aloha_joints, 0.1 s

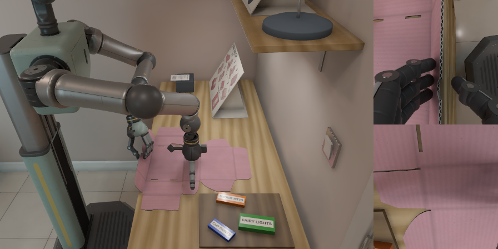R joints 94 29 -122 94 -61 -1 71, 532 -189 37, 2 -4 -100, 12 99 -4, 126, tips 0 -95 133, 23 101 131, 0 101 130, -23 98 133. L joints 57 23 -91 124 -64 -46 159, 326 -68 49, 19 -42 -89, -95 17 -28, 21, tips 0 30 145, 23 -9 147, 0 -10 147, -23 -10 147. Torso joints 773. Base. Camera 470 -1100 903, 4 82 -57, 100 -7 -4
[0.987, 0.406, -1.597, 2.169, -1.115, -0.810, 2.770, 0.17, 0.000, 0.030, 0.145, 0.023, -0.009, 0.147, 0.000, -0.010, 0.147, -0.023, -0.010, 0.147, 1.633, 0.503, -2.130, 1.640, -1.069, -0.021, 1.245, 1.00, 0.000, -0.095, 0.133, 0.023, 0.101, 0.131, 0.000, 0.101, 0.130, -0.023, 0.098, 0.133, 0.773, 0.000, 0.000, 0.000]

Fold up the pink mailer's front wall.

[0.986, 0.407, -1.598, 2.169, -1.113, -0.811, 2.768, 0.14, 0.000, 0.030, 0.145, 0.023, -0.005, 0.147, 0.000, -0.005, 0.147, -0.023, -0.005, 0.147, 1.633, 0.504, -2.130, 1.642, -1.068, -0.026, 1.246, 1.00, 0.000, -0.094, 0.133, 0.023, 0.105, 0.127, 0.000, 0.103, 0.128, -0.023, 0.104, 0.127, 0.773, 0.000, 0.000, 0.000]
